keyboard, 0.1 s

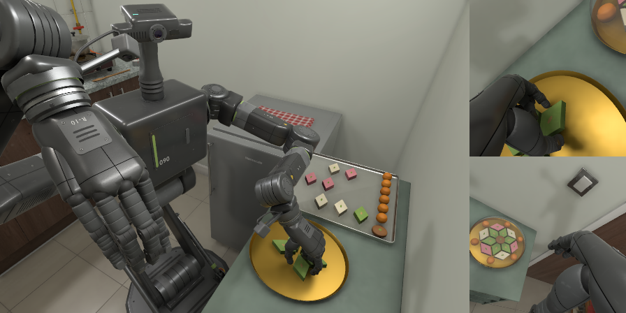R -121 257 235, 0 100 0, 75 0 -66, 96, tips 15 -12 123, 21 106 124, 4 106 125, -13 107 122, -28 104 102. L 183 635 433, 0 100 0, -86 0 51, 28, tips 15 -17 125, 15 -77 126, 6 -44 70, -10 -41 61, -21 -40 56. Base. Camera 655, 1 57 82, 100 -2 0

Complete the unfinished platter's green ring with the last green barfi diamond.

L> r5 ring 0 1 0
